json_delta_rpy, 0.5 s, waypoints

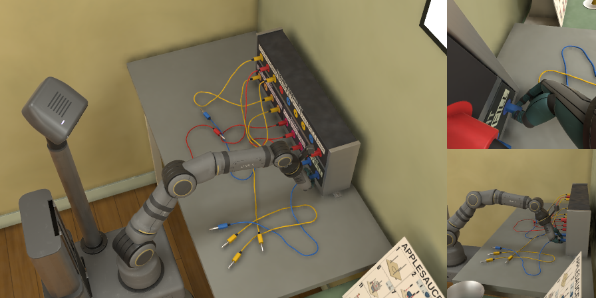R 667 46 63, 62 49 -61, -3 -77 -64, 1, tips 11 30 104, 14 50 105, 6 38 53. Base. Camera 36 -935 1580, 20 61 -77, 94 -34 -2

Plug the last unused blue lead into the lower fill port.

{"arm": {"position": {"x": -2.6, "y": 0.4, "z": -0.4}, "rotation": {"roll": 0.0, "pitch": -0.1, "yaw": 0.0}, "grip": 0.03, "thumb": {"thumb_x": 1.1, "thumb_y": -1.5, "thumb_z": 0.2}, "index": {"index_x": 0.7, "index_y": 1.2, "index_z": 0.2}, "middle": {"middle_x": 0.0, "middle_y": -0.5, "middle_z": 0.7}}, "base": {"forward": -0.1, "left": 0.0, "turn_left": 0.0}}
